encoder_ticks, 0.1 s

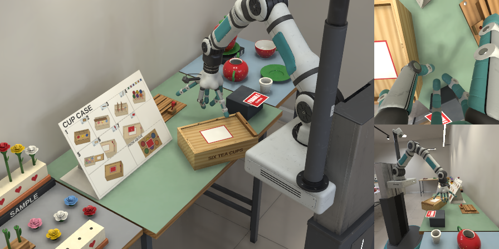R joints 13 44 95 8 39 61, 624 -108 110, 5 8 -100, 18 -98 -7, 24, tips 0 -20 147, 112 -37 129, 12 16 147, -12 16 146, -112 -37 129. Torso joints 753. Base. Camera -714 1315 1435, 58 -57 -59, -70 -71 -1
2198,2554,3133,2140,2491,2736,24,0,-20,147,112,-37,129,12,16,147,-12,16,146,-112,-37,129,753,0,0,2048

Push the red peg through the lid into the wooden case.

2173,2634,2996,2147,2522,2625,24,0,-20,147,113,-37,130,11,16,147,-12,16,146,-112,-36,130,753,0,0,2048
